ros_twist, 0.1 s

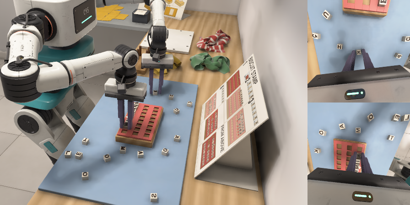R 389 -283 57, 0 0 -100, -100 2 0, 17. L 438 17 32, 0 0 -100, -97 -23 0, 27. Base. Camera 601 -1035 664, -13 83 -55, 98 19 5

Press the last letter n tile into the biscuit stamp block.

right_twist: {linear: {x: 0.000, y: 0.000, z: 0.000}, angular: {x: 0.00, y: 0.00, z: 0.00}}
right_gripper: {position: 0.027}
left_twist: {linear: {x: 0.000, y: 0.000, z: 0.000}, angular: {x: 0.00, y: 0.00, z: 0.00}}
left_gripper: {position: 0.000}
cmd_vel: {linear: {x: 0.000, y: 0.000}, angular: {z: 0.00}}
